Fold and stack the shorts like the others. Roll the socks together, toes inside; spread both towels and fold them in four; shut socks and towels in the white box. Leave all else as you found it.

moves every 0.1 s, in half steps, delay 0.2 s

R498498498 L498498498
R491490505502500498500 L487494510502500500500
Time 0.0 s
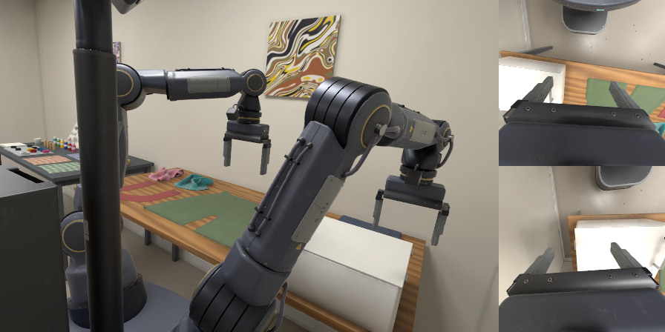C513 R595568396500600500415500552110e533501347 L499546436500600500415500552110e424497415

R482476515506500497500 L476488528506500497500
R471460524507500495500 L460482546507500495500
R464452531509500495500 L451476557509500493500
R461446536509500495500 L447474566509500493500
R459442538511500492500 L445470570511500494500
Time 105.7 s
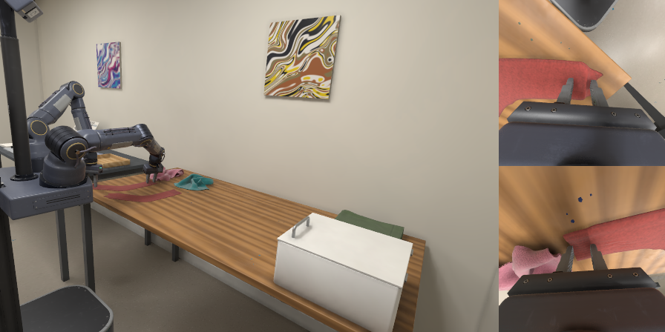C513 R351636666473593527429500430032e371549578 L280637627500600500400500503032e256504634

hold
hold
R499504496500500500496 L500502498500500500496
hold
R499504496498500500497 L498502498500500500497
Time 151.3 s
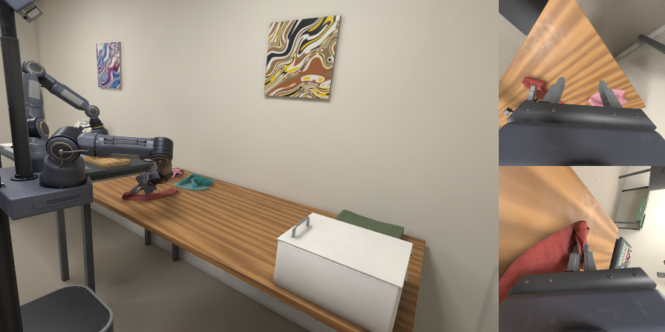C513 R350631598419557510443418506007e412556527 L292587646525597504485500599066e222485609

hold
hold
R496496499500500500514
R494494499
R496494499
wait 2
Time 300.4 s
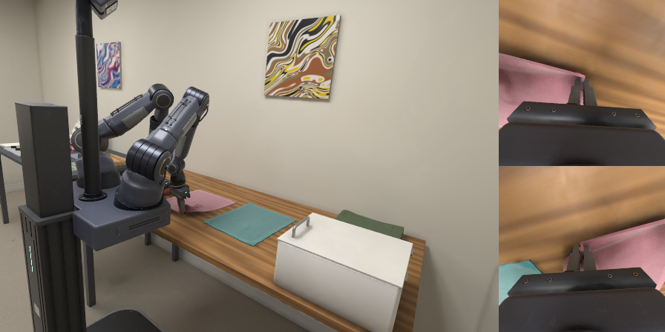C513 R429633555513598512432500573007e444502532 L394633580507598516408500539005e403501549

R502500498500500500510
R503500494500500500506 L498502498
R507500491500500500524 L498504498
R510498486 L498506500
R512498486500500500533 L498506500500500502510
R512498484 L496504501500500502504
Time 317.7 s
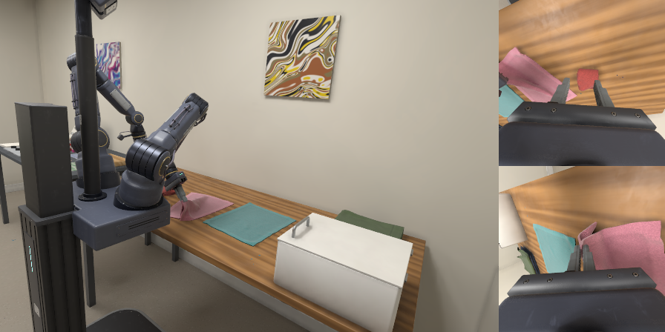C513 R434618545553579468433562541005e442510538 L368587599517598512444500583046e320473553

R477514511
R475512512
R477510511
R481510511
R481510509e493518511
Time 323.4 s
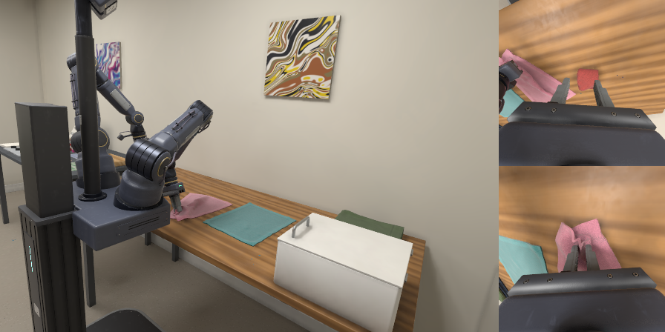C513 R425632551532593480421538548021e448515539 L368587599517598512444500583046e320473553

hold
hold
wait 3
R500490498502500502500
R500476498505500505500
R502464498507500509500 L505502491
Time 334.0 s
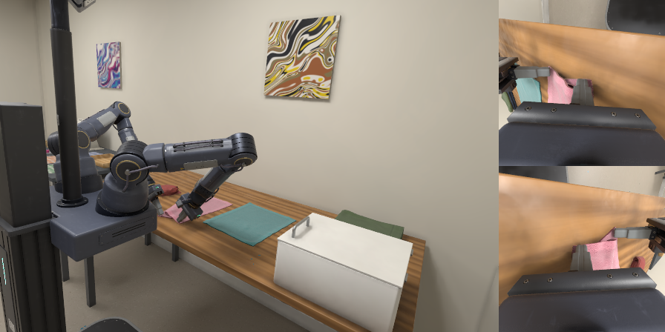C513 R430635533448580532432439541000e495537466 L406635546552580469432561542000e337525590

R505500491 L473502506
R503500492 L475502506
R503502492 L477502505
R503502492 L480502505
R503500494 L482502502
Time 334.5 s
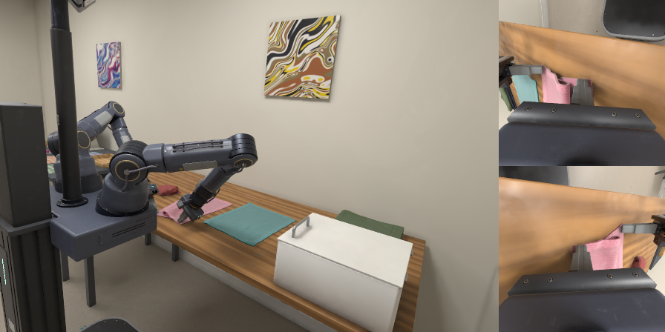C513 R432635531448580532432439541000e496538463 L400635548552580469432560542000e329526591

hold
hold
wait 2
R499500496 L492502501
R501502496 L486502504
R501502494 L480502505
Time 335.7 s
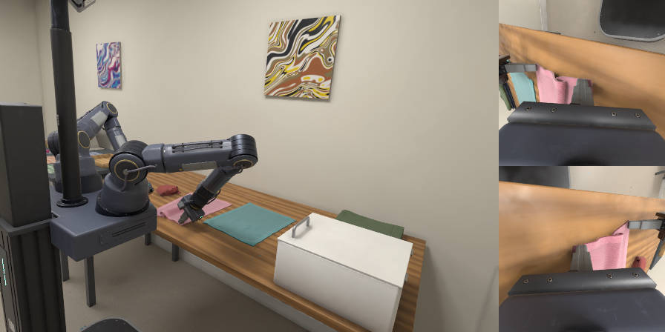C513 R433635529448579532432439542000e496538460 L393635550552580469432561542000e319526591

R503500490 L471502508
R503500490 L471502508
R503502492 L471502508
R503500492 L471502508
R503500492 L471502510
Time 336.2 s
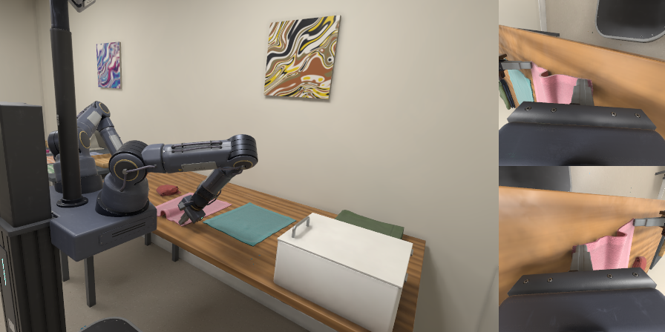C513 R434635527448580532432439542000e496538458 L386635552552580469432560542000e310527589

R505500489 L471502510
R503500492 L473502510
R503500492 L475502508
R503500492 L477504507
L477502507
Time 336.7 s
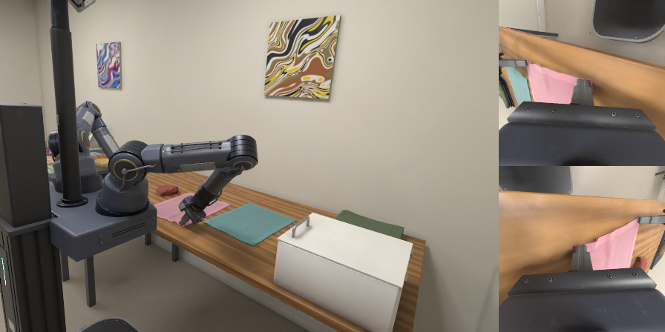C513 R435635526448580532432439542000e496538456 L380635555552580469432560542000e301528587

R501500494 L479502507
L483502506
R501500496 L488502504
hold
hold
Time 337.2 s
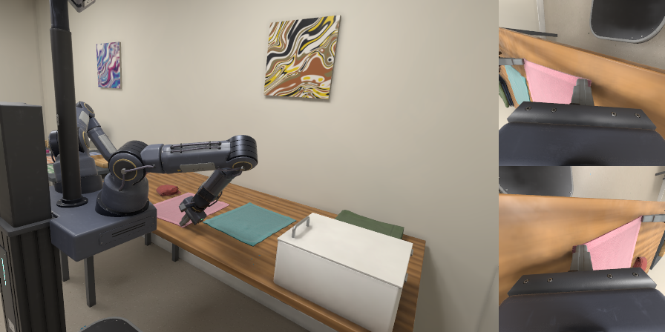C513 R436635524448580532432439542000e496538454 L376635557552580469432561542000e295529585

hold
R500490498 L496490501
R500478498 L496478501
R500468498 L498470498
R500468498500498498500e497482490 L500470498500502500500e492480489
R501474504501492496500e497488496 L503476504502508502500e497484492
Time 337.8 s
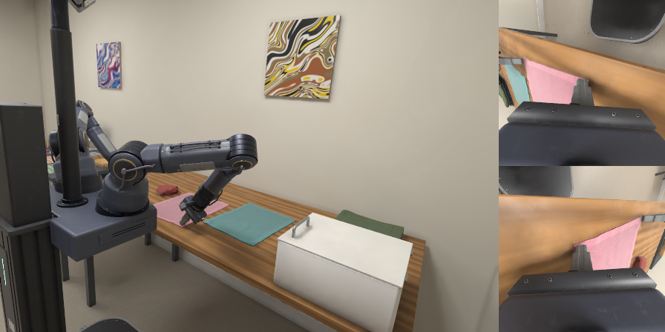C513 R436632524448580532432440542000e496535453 L375632557552580469432560542000e294525583

R503482508501486494510 L505482509506512503507
R506486513503482492507 L508484513508516503500
R508484515503478492509 L510484515508520503509
R508482515503476490500 L510484515510522503500
R510480517505474489504 L510482517512524502504
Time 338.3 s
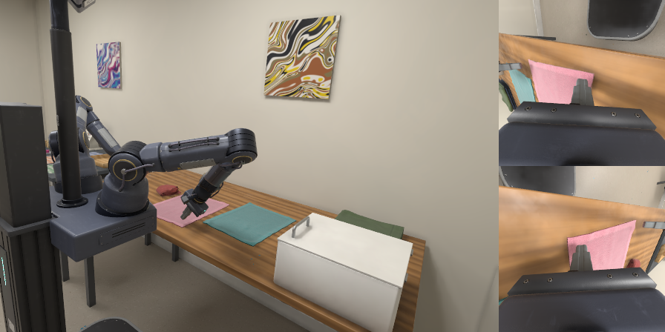C513 R437627526450582527425443533009e495532455 L377627559547582468435557551000e297521582

R511482519504474487500 L511480519512526502500
R511482521504472487511 L513480520512528502504
R511480521504470485500 L515482522513528504500
R513480522504468485504 L515482522515530504503
R513482524504466485500 L517482524515532504500
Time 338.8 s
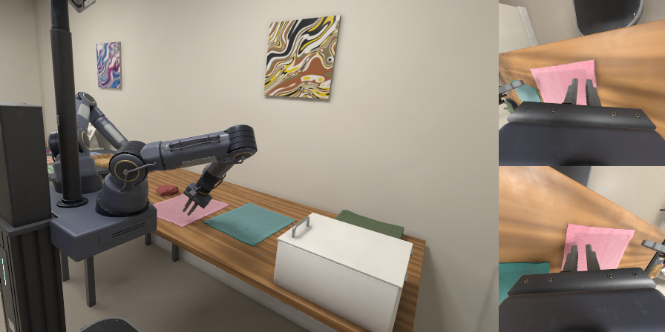C513 R440622531453586518414451512015e494529461 L380622564538587467448549570015e303516583

R512488525504466485504e497502535 L517486524515532504505
R514490526504466483500e495504539 L517488524515532504500
R516492528504464483504 L518490526517532504504
R514492528506464483500 L518492526517534504500
R512494529506464485504 L520494526517534504504
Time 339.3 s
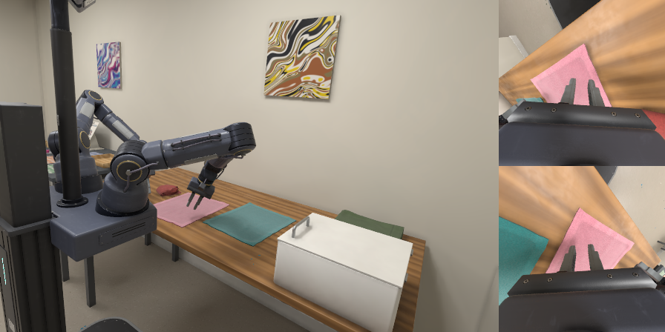C513 R444618538461592508409463483027e493529470 L384619571525592470469537588027e311514584

R514494528504464485500 L520494526517534504500e534506509
R514494530504464483504 L522494527517532506504e534508509
R512494531506466483500 L522494525515532506500e535504507
R512496529506468483504 L521494523515532504504e537502505
R512496529504468485500 L521494523515532504500e535502505
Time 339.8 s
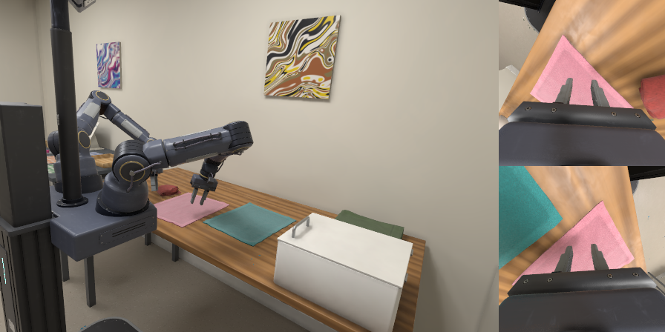C513 R448617546473596501415477453035e490528480 L390617578513597478496523597035e320515586

R510496529504466485503 L523496523515530504503
R510496529504468485500 L521496523515530504500
R510496527504470485503 L521496521514528502503
R510496527504472487500 L519496520512526502500
R510496527505474489500 L519498518512524502500
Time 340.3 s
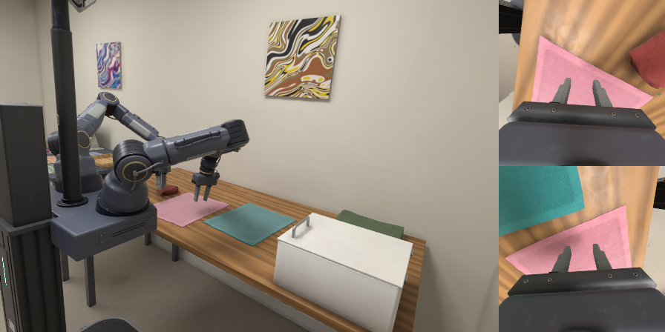C513 R451616554487599498430489429045e486528489 L396616584505599488523511597045e328515587

R509498523503476490500 L519498518510522503500
R507498521503478490505e491508521 L518498516510522503504
R507498519503480490500 L516498516510520503500
R504498516503482492500 L512498512508516503500
R503498508
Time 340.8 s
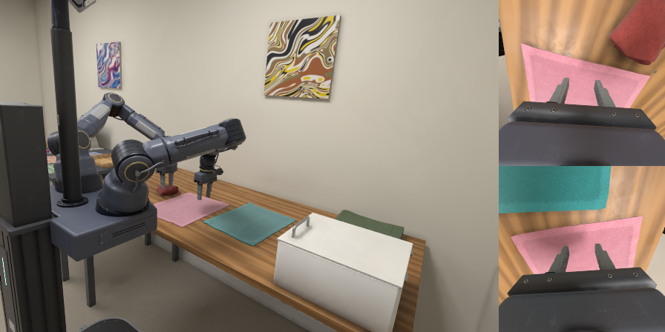C513 R453616561496600499447497415050e484528495 L401616589501600497543502590049e335516587

R500500502 L502498500502502500500
hold
hold
R498508498 L498510498500500500500
R497522496 L500524498
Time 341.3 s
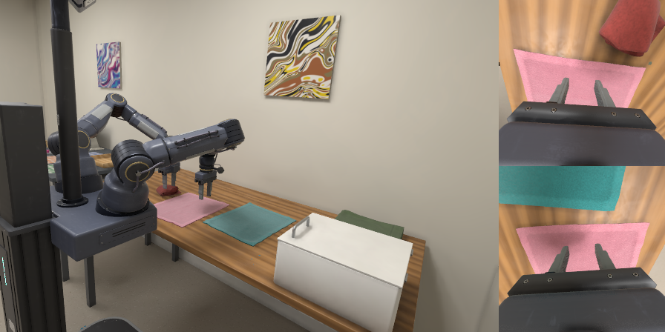C513 R454616563499600500452499412050e483528496 L403616590500600500548500588049e336516586

R497532496 L500534498500502500500
R499536496 L502536498e510530511
R499542494 L501540496
R499542494 L499542496
R497542496502502500500 L499542496
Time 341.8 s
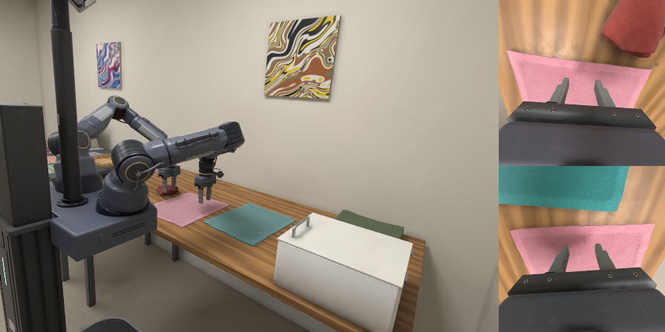C513 R454623562499600500452499412050e483533497 L403623590500600500548500588049e338521589

R497540496e503532508 L502540498500502500500
R497534496 L502534498
R499526496 L500528498
R499516496 L500516498
hold
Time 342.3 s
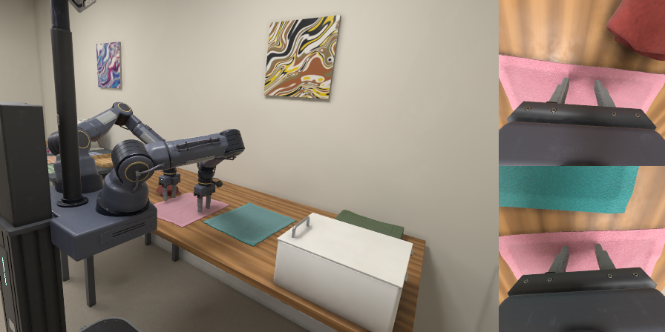C513 R454634561500600500451500413050e484539499 L403634590500600500549500587049e342527590

L500498498
hold
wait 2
R500504498 L498504498
R500508498 L498508498
R500508498 L500508498
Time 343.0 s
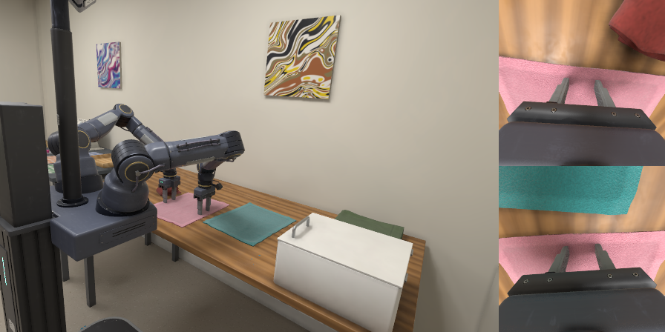C513 R454635561500600500451500413050e484539499 L403635590500600500549500587049e342528590

hold
hold
L500504500
L500506498
L500506498
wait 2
R498502500500502500495 L500504498500500500495
R498504500
hold
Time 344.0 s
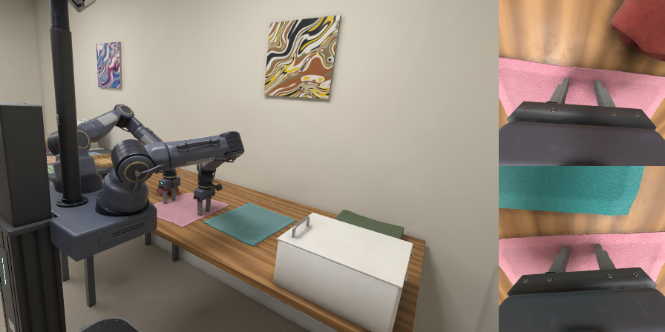C513 R454636561500600500451500413050e484540499 L403636590500600500549500587049e342528590

hold
hold
R499504496500498500495 L498504498500500500495
hold
R499504496500500500496 L498504498500500500497
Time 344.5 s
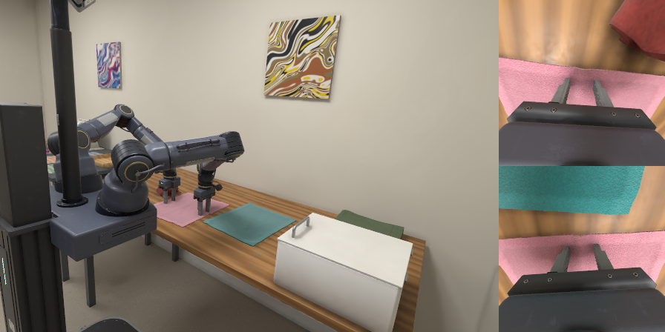C513 R454636561500600500451500413041e484540499 L403636590500600500549500587040e343528590

hold
hold
R500504498498500500495 L498504498500500500495
hold
R498504498500500500497 L498504498500500500497
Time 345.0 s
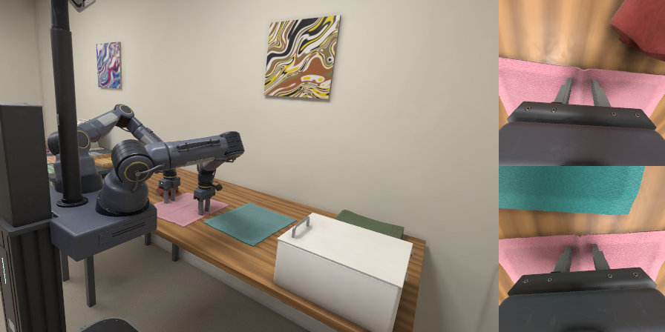C513 R454636561500600500451500413033e484540499 L403636590500600500549500587033e342528590

hold
hold
hold
R497504496500500500495 L498504498500500500495
hold
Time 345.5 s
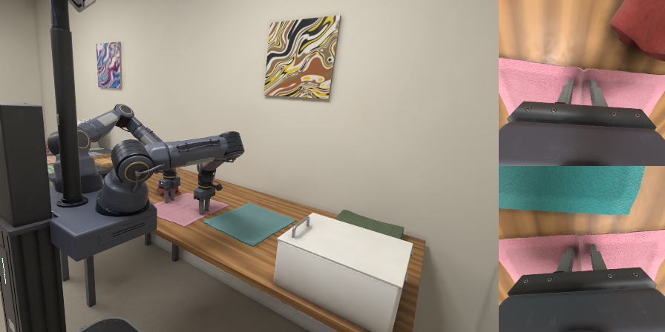C513 R454636561500600500451500413030e484540499 L403636590500600500549500587030e342528590

R497504496500500500497 L498504498500500500497
hold
R500504498500500500495 L498504498500500500495
hold
hold
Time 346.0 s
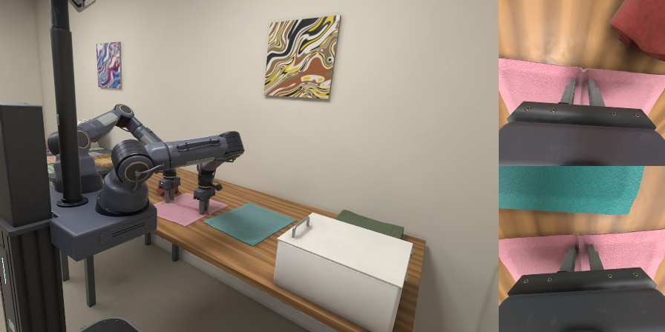C513 R454636561500600500451500413019e484540499 L403636590500600500549500587019e342528590

hold
R498504498500500500495 L498504498500500502495
hold
R497504496500498500497 L498504498500500500497
hold
hold
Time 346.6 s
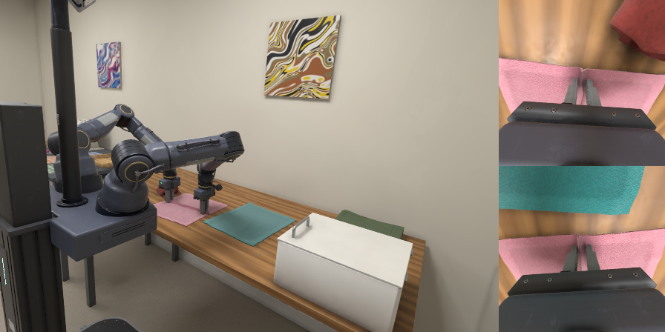C513 R454636561500600501451500413014e484540499 L403636590500600500549500587013e343528590

hold
R500504498498500500496 L498504498500500500496
L498504498500500500505
R497504496500500500497 L498504498500500500505
hold
hold
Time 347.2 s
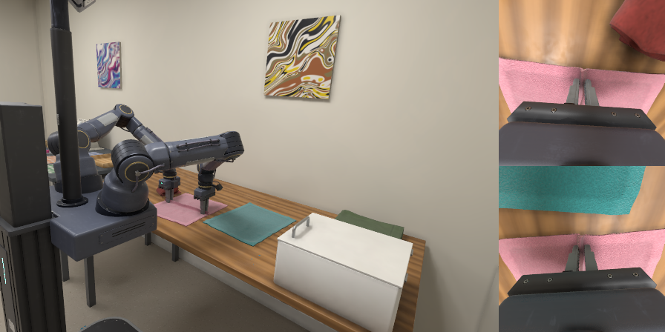C513 R454636562500600500451500413007e484540499 L403636590500600500549500587007e342528590

hold
R497504496498500500497 L498504498500502500505
hold
L498504498500500500505
hold
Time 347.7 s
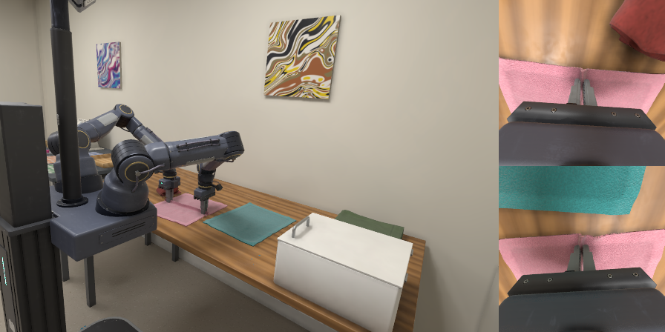C513 R454636562500600500451500413005e483540500 L403636590501600500549500587005e342528590

L498504498500500502505
R497504496500500500505
hold
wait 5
R497492496 L498492498
R497482496 L498482498
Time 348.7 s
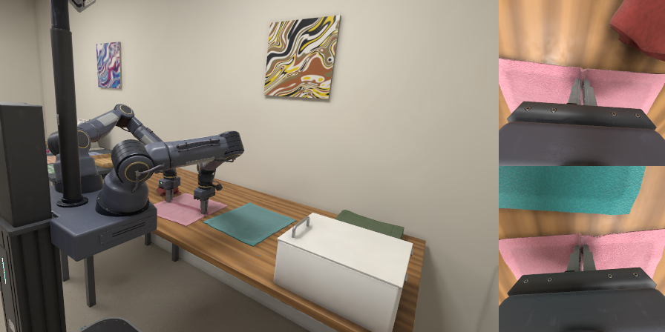C513 R454636562500600500451500413005e484540499 L403636590500600500549500587005e343528590

R497472496 L498472498e488488498
R500466498 L497466496
R500464498 L498464498
R500462498 L500462500
R497462496e501482492 L500462498
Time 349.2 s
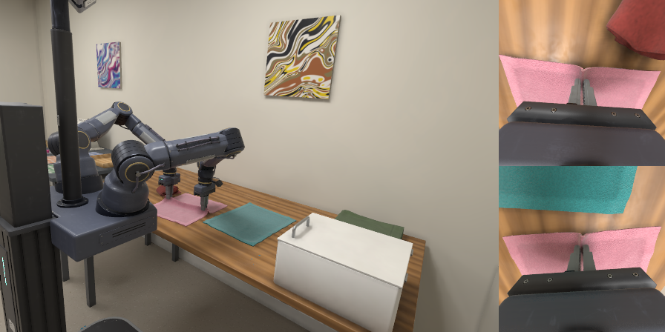C513 R454629561500600500451500413005e484535498 L403630590500600500549500587004e340524589

R500458498e501484492 L498460498
R500458498e501480490 L498458498
R500456498e499480492 L498456498
R500456498 L498454498
R500454498 L498452500
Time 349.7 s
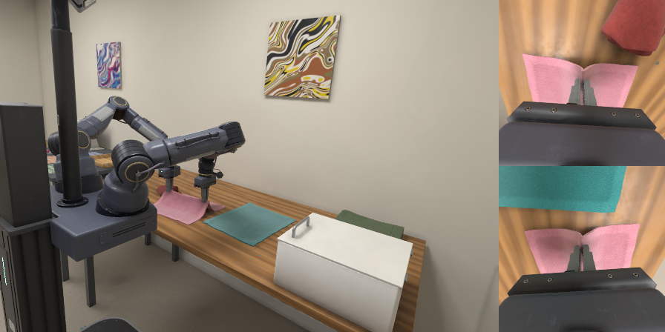C513 R454619561500600500451500413005e484529495 L403619590500600500549500587004e337518587

R500452500 L498452500
R500448500 L500450500498498498500
R501446504500498502500 L498446500e481480491
R501444506501496504500 L498444500500496498500e479480491
R503446510503496504500 L496446501499496496500
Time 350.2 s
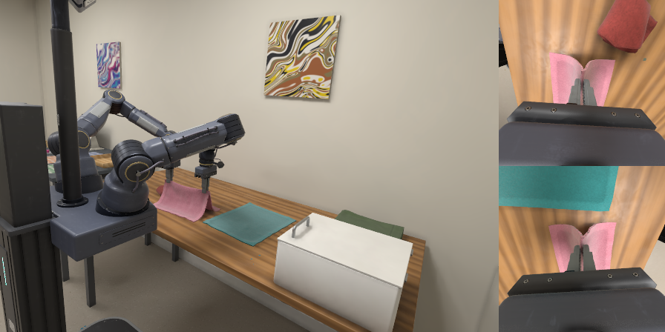C513 R454606561499600500452500413005e483522492 L403606590501600499549500587004e333511584

R504448512502494502500 L496448501497494496500
R502456514500492502500e496496503 L496456501498494498500
R502464516500492502500 L496466503500492498500
R505478520500492502500 L496476503500490498500
R505482523502488500500 L496482503500488500500
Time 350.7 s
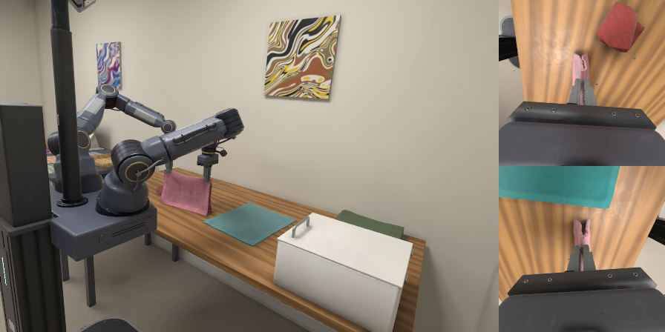C513 R455594565497600501456499410005e482519492 L402595591503600499544500590004e329505581

R506488529502484498500 L494488503502486500500
R505490538502482498500 L492490503502482500500
R506492544502480498500 L490490503502478502500
R505492548503478495500 L492492503504476501500
R505492550503476495500 L492492503504476501500
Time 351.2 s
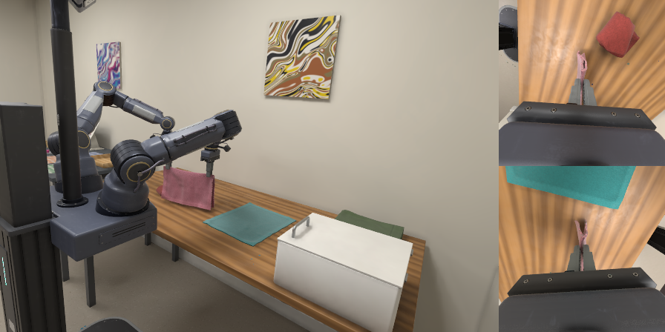C513 R457591574497600502470501405005e479521498 L401591592503600500531499595004e328502579

R503492550504476497500 L494494503504476501500
R503494552504476497500e478526541 L494494503504476501500
R503496548504478497500 L496496503504478501500
R500498544504478497500 L496496503502480502500
R500498542503480495500 L498496502502480502500
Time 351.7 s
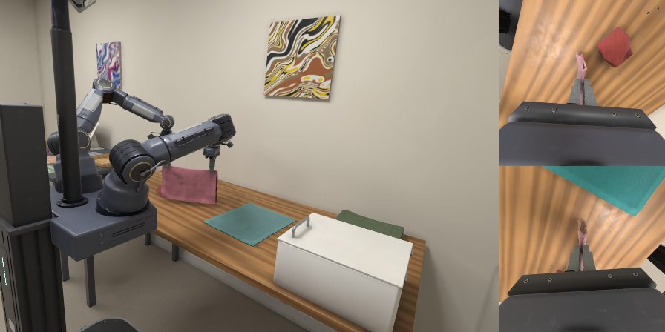C513 R458590587499600504490503401005e473526508 L400590593501600504510496599004e328499577

R499498538504482497500 L498498502502480502500
R499498535504484497500 L500500500503482504500
R498502533504484497500 L500502500503484504500
R498502533506484497500 L502502500505486503500
R498502529504486497500 L500502500502486502500
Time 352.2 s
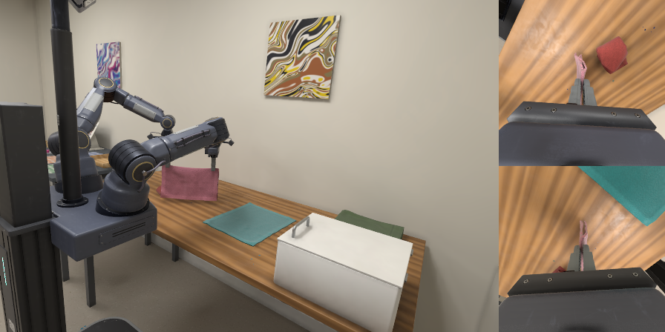C513 R458590598501600506506506400005e467529516 L400590594498600506494494600004e331498576

R497500525504488497500 L502500500502488502500
R497502523504490497500 L500502500502488502500
R499502518504490497500 L500502500502490502500
R499500510
L502498498500498500500
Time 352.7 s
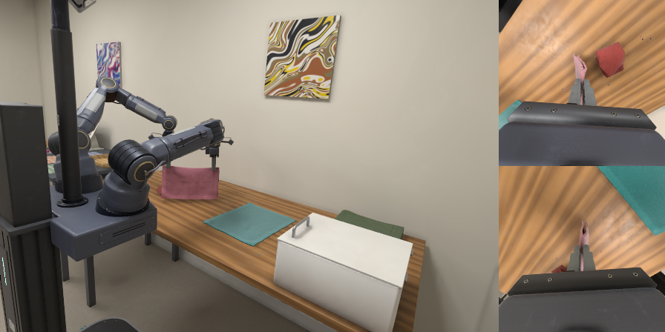C513 R458591605502600509517509402005e462532521 L400591595495600508483491598004e333498576

L500498498
hold
hold
hold
R500498498 L502498498
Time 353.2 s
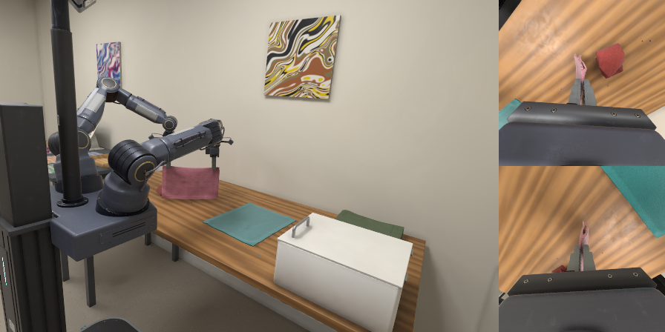C513 R458591605502600509518509402005e461532521 L400591595495600508482492598004e333498576

L501498496
hold
hold
hold
hold
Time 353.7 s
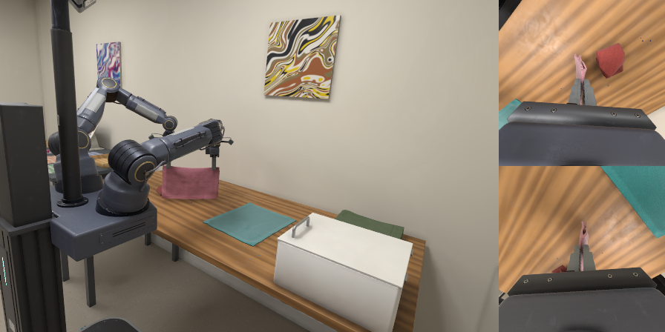C513 R458591606502600509518509402005e461532521 L400591595495600508482492598004e334498576

hold
hold
hold
hold
hold
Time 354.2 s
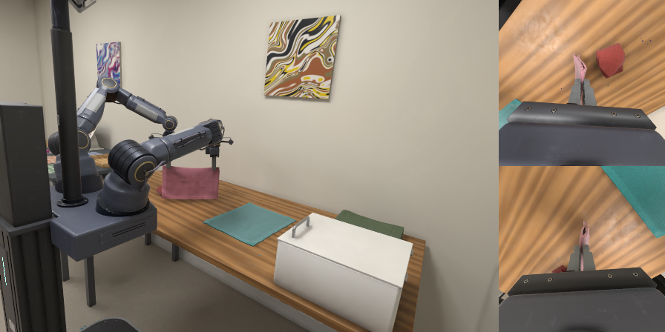C513 R458591606502600509518509402005e461532521 L400591595495600508482492598004e334498576

hold
hold
hold
hold
hold
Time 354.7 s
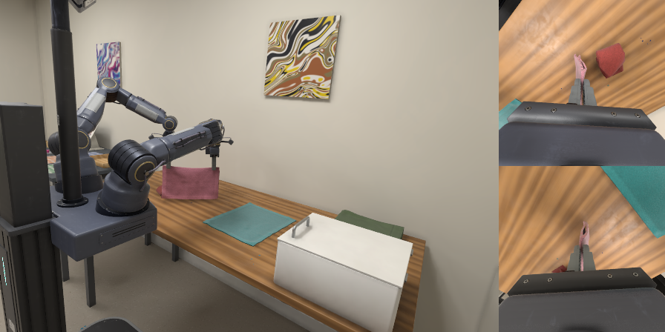C513 R458591606502600509518509402005e461532521 L400591595495600508482492598004e334498576

hold
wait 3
R497504490500498502500 L495504491502500500500e499506504
R492510483502498502500 L492510485
R489514479504500501500 L489514479504500499500
R489514477505500503500 L487514478504498499500
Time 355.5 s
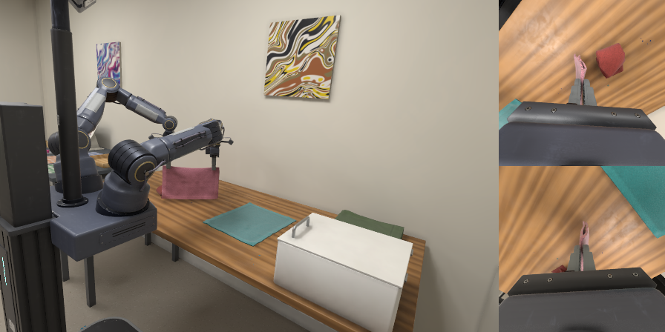C513 R457592605501600509519509402005e463532520 L400592594495600508482491598004e333498576

R488516475 L487516476506500499500
R488518473503500504500e527508478 L488518475506500499500
R492518471505500503500e531510476 L494520473506500499500
R500520468505500503500 L498522468504500499500
R503522463506498503500 L503522463506500499500
